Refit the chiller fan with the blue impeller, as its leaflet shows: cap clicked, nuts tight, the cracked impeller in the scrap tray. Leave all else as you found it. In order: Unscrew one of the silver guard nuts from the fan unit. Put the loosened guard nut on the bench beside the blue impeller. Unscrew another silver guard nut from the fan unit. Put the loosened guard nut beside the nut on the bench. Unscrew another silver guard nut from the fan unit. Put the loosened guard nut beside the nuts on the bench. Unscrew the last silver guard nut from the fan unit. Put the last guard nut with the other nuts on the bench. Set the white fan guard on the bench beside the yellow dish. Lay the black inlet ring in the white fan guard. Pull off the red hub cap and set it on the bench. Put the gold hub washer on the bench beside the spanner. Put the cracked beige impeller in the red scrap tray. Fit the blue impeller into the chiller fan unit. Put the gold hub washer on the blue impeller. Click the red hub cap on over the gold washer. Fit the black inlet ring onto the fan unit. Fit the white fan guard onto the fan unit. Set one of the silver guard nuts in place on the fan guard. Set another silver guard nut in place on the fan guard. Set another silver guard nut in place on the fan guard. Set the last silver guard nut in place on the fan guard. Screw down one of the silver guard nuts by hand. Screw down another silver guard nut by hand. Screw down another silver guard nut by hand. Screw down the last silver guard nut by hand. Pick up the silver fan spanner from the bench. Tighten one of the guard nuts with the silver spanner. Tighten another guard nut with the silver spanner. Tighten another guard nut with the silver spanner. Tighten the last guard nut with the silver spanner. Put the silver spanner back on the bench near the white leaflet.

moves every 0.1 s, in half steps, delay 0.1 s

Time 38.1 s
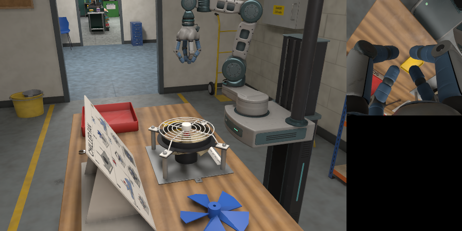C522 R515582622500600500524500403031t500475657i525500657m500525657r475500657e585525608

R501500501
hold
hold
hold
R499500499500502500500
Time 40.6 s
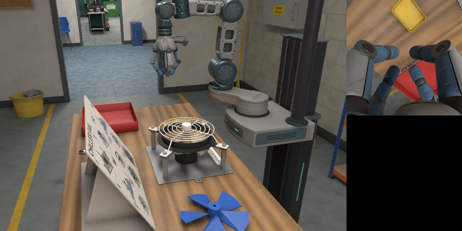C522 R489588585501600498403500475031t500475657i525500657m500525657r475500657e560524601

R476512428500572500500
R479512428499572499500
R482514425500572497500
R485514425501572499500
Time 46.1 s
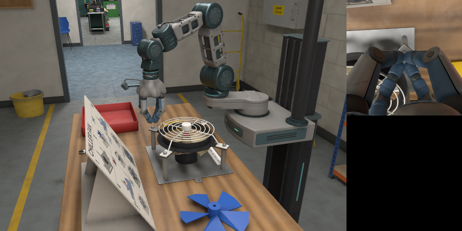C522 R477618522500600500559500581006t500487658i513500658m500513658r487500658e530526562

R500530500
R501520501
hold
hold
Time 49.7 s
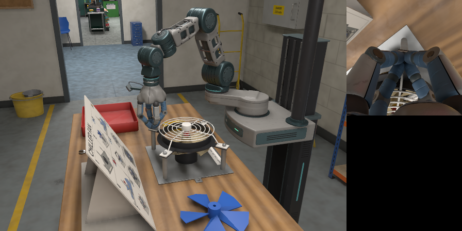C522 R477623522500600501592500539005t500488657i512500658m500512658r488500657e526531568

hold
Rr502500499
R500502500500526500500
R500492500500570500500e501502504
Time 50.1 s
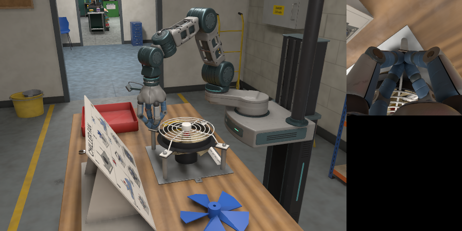C522 R477623522500600500594500534005t500488657i512500658m500512658r488500657e526531568

R500488500500600500500i497500498
R500490500500612500500t500501500i498500499m500498499r501500500
R501496499500612500500t500500501i499500499m500500499
R500500500500612500500i499500500m500501500r500500501
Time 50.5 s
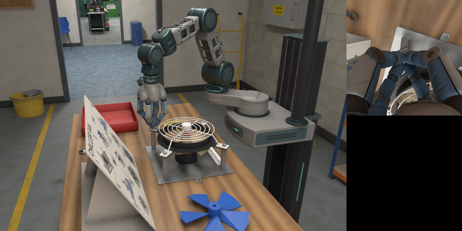C522 R477621522500600500591500458005t500488658i512500658m500512657r488500658e527531568

R501500501500614500500i499500500
R500500500500614500500t500500499i499500500r501500500
R499500499500612500500t500500499m500499500
R500500500500612500500r501500499
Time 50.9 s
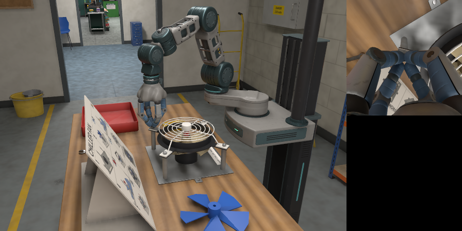C522 R477621522500600500529500404006t500488658i513500658m500513658r487500658e527530567

R500500500500612500500
R500500500500614500500
R500500500500614500500e499502501
R500500500500612500500
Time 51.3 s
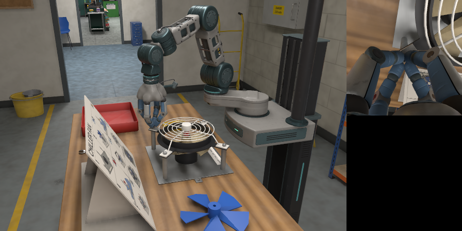C522 R477621522500600500458500409006t500487658i513500658m500513658r487500658e527529566

R500500503500612500500
R500500500500612500500
R500500500500614500500
R500500500500614500500
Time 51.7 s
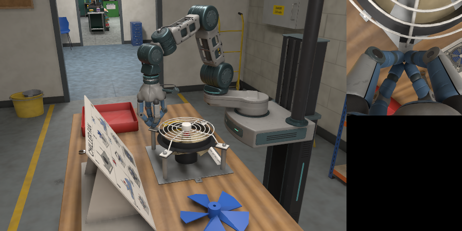C522 R477621522500600500405500470006t500487658i513500658m500513658r487500658e527529566

R500500500501612501500
R500500500501612501500
R500500500500612500500
R500500500499612501500
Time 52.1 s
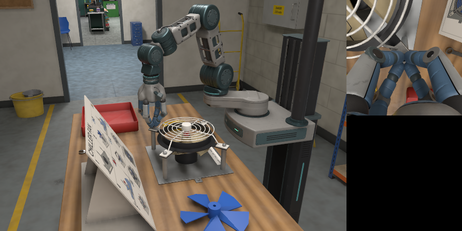C522 R477621522500600501414500550006t500487658i513500658m500513658r487500658e528528564

R500500500499614501500
R500500500500614500500e503498497
R500500500500612500500
R500500500501612501500
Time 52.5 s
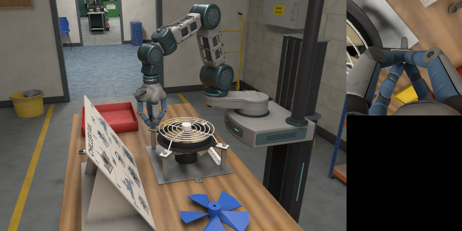C522 R477621522500600500490500599006t500487658i513500658m500513658r487500658e529527563

R500500500501612501500
R500500500500614500500
R501506501500588500500
R500516500500544500500
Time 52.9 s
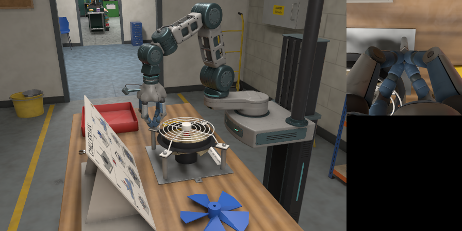C522 R477621522500600500557500582006t500487658i513500658m500513658r487500658e530527561

R500518500500484500500e489504503
R500510500500426500500e490504510
R500508500500390500500e490506510
R500508500501378499500t500501500
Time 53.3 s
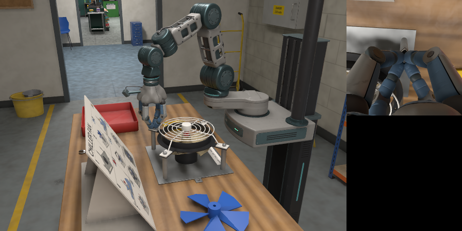C522 R477623522500600500537500593006t500487658i513500658m500513658r487500658e529527561

R500508500501374499500i499500499
R500508500499374499500r502500499
R500508500499376499500m500498499
R500508500501376499500
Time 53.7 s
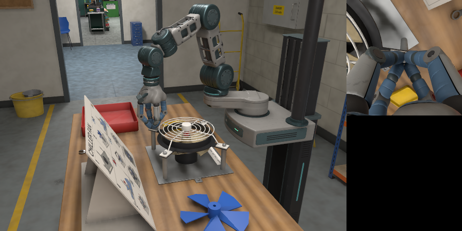C522 R477623522500600500450500587006t500488658i513500657m500513658r487500658e528528563

R500508500501376499500
R500508500501376499500r503500499
R500508500499374499500i498500500
R500508500500374497500m500497499
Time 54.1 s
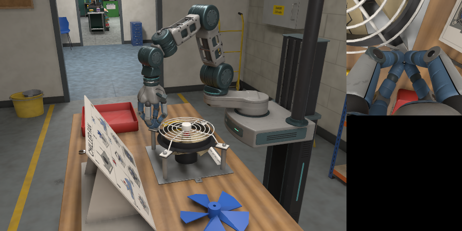C522 R477623522500600500400500504006t500488658i513500657m500513658r487500658e527528565

R500508500501376499500
R500508500500376500500t500502499
R500508500500376500500
R500508500501376499500i497500499r504500499
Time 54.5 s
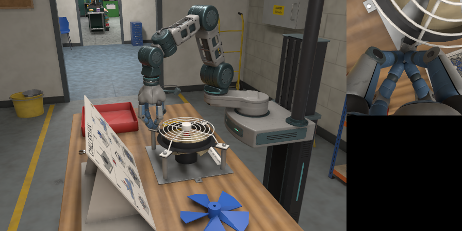C522 R477623522499600500435500424006t500488658i513500658m500513658r487500658e527529566

R500508500501376499500e493510507
R500508500501376499500
R500508500500376500500
R500508500501376499500m500497498
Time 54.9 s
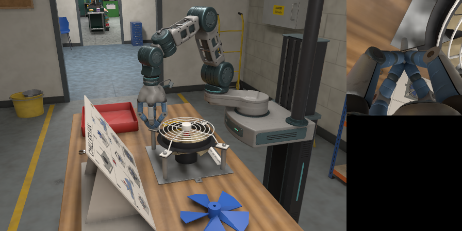C522 R477623522500600500507500400006t500488657i513500658m500513658r487500658e526530567

R500508500501374499500
R500508500500374500500i496500498m500496498r504500498
R500508500500376500500
R500508500501376499500
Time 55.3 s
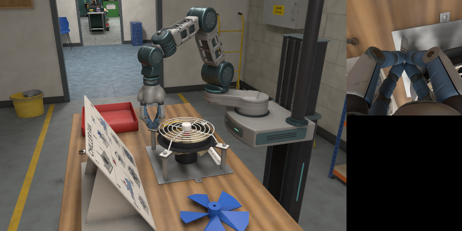C522 R477623522500600500583500444006t500488657i513500658m500513657r488500658e526531567

R500508500501376499500
R500508500500376500500
R501508501500402500500
R500508500501450499500r505500498
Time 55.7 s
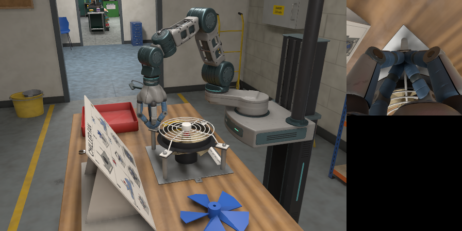C522 R477623522499600500594500534005t500488657i513500658m500513657r487500658e526531568

R500508500i495500498
hold
R501508501500498500500
hold
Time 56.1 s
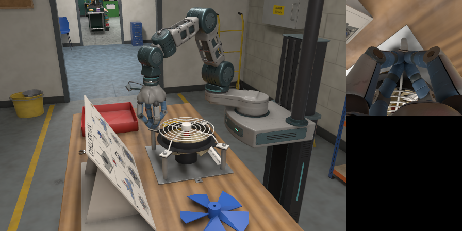C522 R477623522500600501592500539005t500488657i513500658m500512657r488500658e526531568

R500506500500506500500m500495499
R500498500500544500500
R500488500500586500500
R500490500500608500500t500501500i495500498e501500504
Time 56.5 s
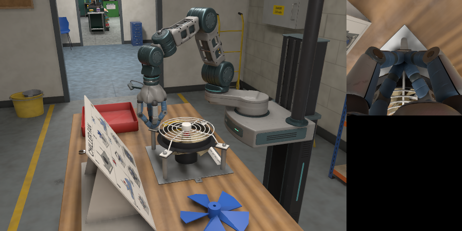C522 R477622522500600501598500518004t500488657i512500657m500511658r488500658e526531568

R500494500500614500500i499500499m500499499r501500499
R501498501500614500500t500501500i500500499m500500499r500500499
R501500499500612500500t500500499i501500500r500500499
R501502499500612500500t500500499r501500500
